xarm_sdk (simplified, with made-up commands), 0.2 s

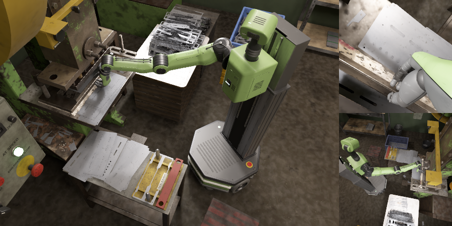R 672 -550 808, 53 -70 -48, -29 38 -88, 14, tips 15 33 125, 21 61 125, 4 62 125, -12 62 122. Base. Camera 852 659 1978, -30 -53 -79, -88 48 1
arm.set_servo_cartesian([672.1, -550.5, 808.4, -118.6, -0.1, -142.7])
arm.set_gripper_position(124)
arm.move_thumb(15.0, 32.5, 124.7)
arm.move_index(21.0, 61.3, 125.4)
arm.move_middle(4.4, 61.7, 125.1)
arm.move_ring(-12.3, 62.1, 121.6)
base.move(0.0, 0.0, 0.0)

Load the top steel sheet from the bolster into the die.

arm.set_servo_cartesian([676.5, -557.0, 806.7, -118.8, -0.2, -140.9])
arm.move_thumb(14.7, 32.0, 124.8)
arm.move_index(20.9, 61.3, 125.4)
arm.move_middle(4.0, 62.1, 125.5)
arm.move_ring(-12.3, 62.4, 121.6)
